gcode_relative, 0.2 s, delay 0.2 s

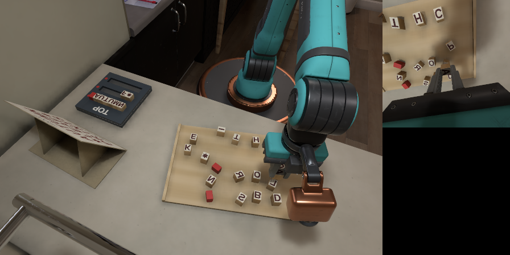R 751 -19 858, 0 1 -100, -6 100 1, 21. Camera 1045 -190 1363, -61 -8 -79, -15 99 2

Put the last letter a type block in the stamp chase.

G91 G1 X-24.4 Y-49.5 Z-0.3 A-0.1 B0.1 C-11.6 S0.0
